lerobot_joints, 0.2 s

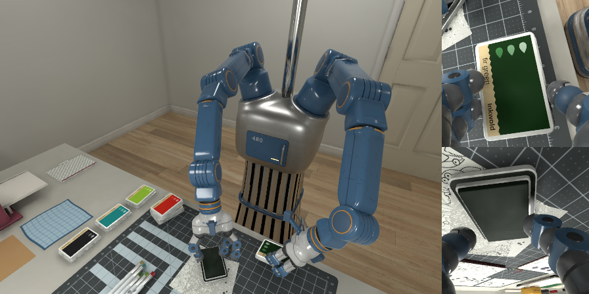R joints -8 90 5 42 -14 31 -110, 675 67 50, 31 33 -89, -59 80 9, 55, tips 0 -46 116, 15 16 121, -15 46 117. L joints 17 76 -10 51 27 61 -47, 591 224 59, 2 -57 -82, -98 15 -13, 55, tips 0 40 116, 15 -35 117, -15 -42 118. Torso joints 279. Camera 1020 294 638, -73 -44 -53, -52 85 0
{"right_j1.pos": -8.0, "right_j2.pos": 90.4, "right_j3.pos": 5.5, "right_j4.pos": 41.5, "right_j5.pos": -14.3, "right_j6.pos": 30.6, "right_j7.pos": -110.0, "right_grip.pos": 48, "right_thumb_x.pos": 0.0, "right_thumb_y.pos": -46.3, "right_thumb_z.pos": 115.9, "right_index_x.pos": 15.5, "right_index_y.pos": 16.1, "right_index_z.pos": 121.0, "right_middle_x.pos": -14.9, "right_middle_y.pos": 46.3, "right_middle_z.pos": 117.5, "left_j1.pos": 17.5, "left_j2.pos": 75.6, "left_j3.pos": -9.9, "left_j4.pos": 51.2, "left_j5.pos": 27.2, "left_j6.pos": 60.6, "left_j7.pos": -46.6, "left_grip.pos": 48, "left_thumb_x.pos": 0.0, "left_thumb_y.pos": 39.5, "left_thumb_z.pos": 116.0, "left_index_x.pos": 15.3, "left_index_y.pos": -35.3, "left_index_z.pos": 117.2, "left_middle_x.pos": -15.1, "left_middle_y.pos": -41.6, "left_middle_z.pos": 117.7, "t1.pos": 279.0}

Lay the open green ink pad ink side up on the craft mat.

{"right_j1.pos": -8.0, "right_j2.pos": 90.4, "right_j3.pos": 5.5, "right_j4.pos": 41.5, "right_j5.pos": -14.3, "right_j6.pos": 30.7, "right_j7.pos": -110.0, "right_grip.pos": 58, "right_thumb_x.pos": 0.0, "right_thumb_y.pos": -45.5, "right_thumb_z.pos": 115.9, "right_index_x.pos": 15.5, "right_index_y.pos": 43.2, "right_index_z.pos": 117.8, "right_middle_x.pos": -14.9, "right_middle_y.pos": 44.3, "right_middle_z.pos": 117.4, "left_j1.pos": 17.5, "left_j2.pos": 75.6, "left_j3.pos": -9.9, "left_j4.pos": 51.2, "left_j5.pos": 27.2, "left_j6.pos": 60.6, "left_j7.pos": -46.6, "left_grip.pos": 35, "left_thumb_x.pos": 0.0, "left_thumb_y.pos": 35.2, "left_thumb_z.pos": 115.1, "left_index_x.pos": 15.3, "left_index_y.pos": -34.2, "left_index_z.pos": 116.7, "left_middle_x.pos": -14.1, "left_middle_y.pos": -34.3, "left_middle_z.pos": 116.7, "t1.pos": 279.0}
